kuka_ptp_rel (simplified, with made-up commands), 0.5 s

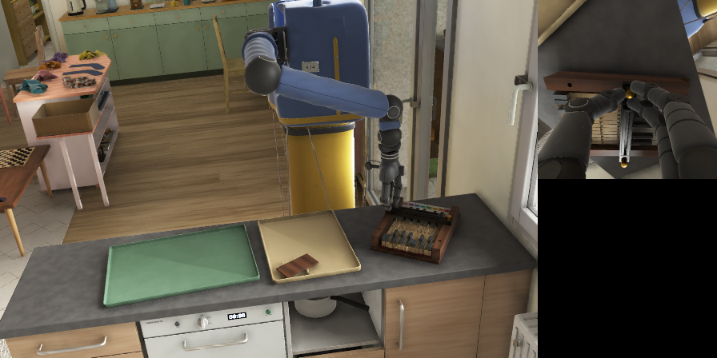R joints 96 4 -110 102 -68 3 38, 626 169 101, -2 2 -100, -87 50 3, 4, tips 0 -14 177, 15 14 178, -15 10 178. Torso joints 856. Base. Camera 2379 -223 1131, -89 -1 -45, 3 100 -8

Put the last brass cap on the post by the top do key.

GRIP(13.7)
SET_thumb({thumb_x 0.0, thumb_y -3.1, thumb_z 0.4})
SET_index({index_x 0.0, index_y 2.8, index_z 0.4})
SET_middle({middle_x 0.0, middle_y 5.1, middle_z 0.3})
